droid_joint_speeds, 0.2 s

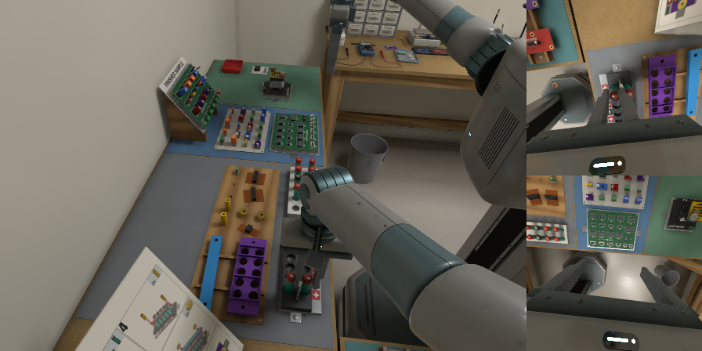R joints 114 59 -90 116 -70 103 -120, 493 -322 268, 0 0 -100, 0 -100 0, 128. L joints 111 59 -121 123 -88 74 -25, 494 326 62, 0 0 -100, 100 7 0, 24. Torso joints 654. Base. Camera 539 695 669, 11 -74 -67, -98 -17 3

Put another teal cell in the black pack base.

[0.00, 0.00, 0.00, 0.00, 0.00, 0.00, 0.00, 0.00, 0.25, -0.09, 0.12, 0.00, 0.31, 0.19, 0.03, 0.81, 0.000, 0.000, 0.000, 0.00]
